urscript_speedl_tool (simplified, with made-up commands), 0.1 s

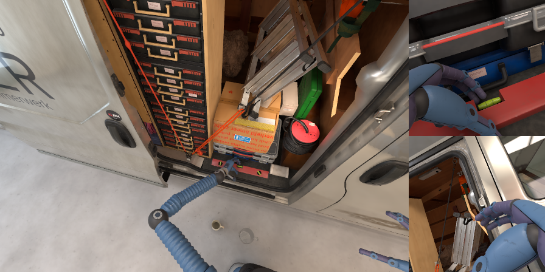R 486 706 72, -70 14 70, 56 -49 66, 116, tips 15 -27 139, 23 111 142, 6 111 142, -11 112 137. L 197 1527 625, 58 80 16, -20 33 -92, 62, tips 15 4 143, 23 -73 142, 6 -74 142, -9 -32 68. Camera 2085, -3 86 51, 100 4 0

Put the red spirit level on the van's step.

right: speedl(in_tool([0.000, 0.000, 0.000, 0.00, 0.00, 0.00]), a=5)
right: rq_move(0)
right: set_thumb([0.000, 0.000, 0.000])
right: set_index([0.000, 0.000, 0.000])
right: set_middle([0.000, 0.000, 0.000])
right: set_ring([0.000, 0.000, 0.000])
left: speedl(in_tool([0.029, 0.004, -0.041, 0.00, 0.00, 0.00]), a=5)
left: rq_move(119)
left: set_thumb([0.005, 0.018, -0.018])
left: set_index([0.005, -0.155, 0.009])
left: set_middle([-0.002, -0.128, 0.009])
left: set_ring([0.002, 0.028, 0.079])
